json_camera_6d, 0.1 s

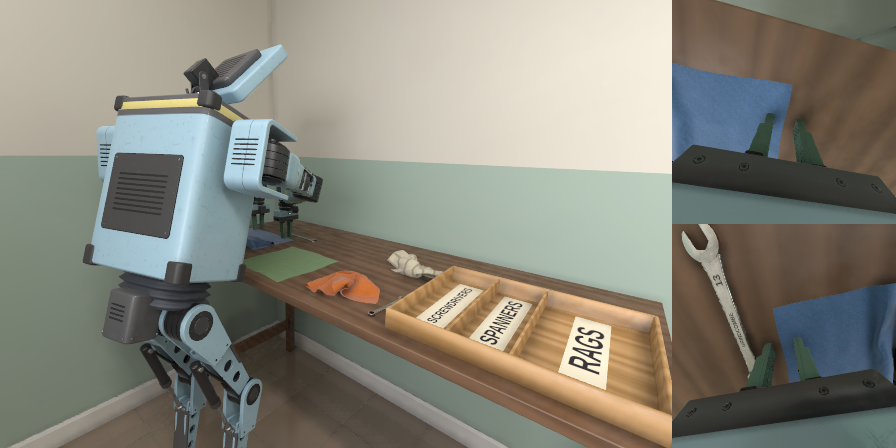R -229 51 1506, -3 98 22, -65 15 -75, 28. L -393 17 1650, -3 98 20, 66 -13 74, 28. Base. Camera 1246, 2 -97 -22
{"right": {"position": [-0.229, 0.051, 1.506], "rotation": [0.761, 0.160, -0.629, -0.648, 0.146, -0.747], "gripper": 0.028}, "left": {"position": [-0.393, 0.017, 1.650], "rotation": [-0.754, -0.157, 0.637, 0.656, -0.134, 0.743], "gripper": 0.028}, "base": [0.000, 0.000, 0.000]}

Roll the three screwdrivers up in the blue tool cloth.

{"right": {"position": [-0.230, 0.057, 1.507], "rotation": [0.761, 0.161, -0.629, -0.649, 0.147, -0.747], "gripper": 0.028}, "left": {"position": [-0.394, 0.022, 1.651], "rotation": [-0.754, -0.159, 0.637, 0.656, -0.135, 0.743], "gripper": 0.028}, "base": [0.000, 0.000, 0.000]}
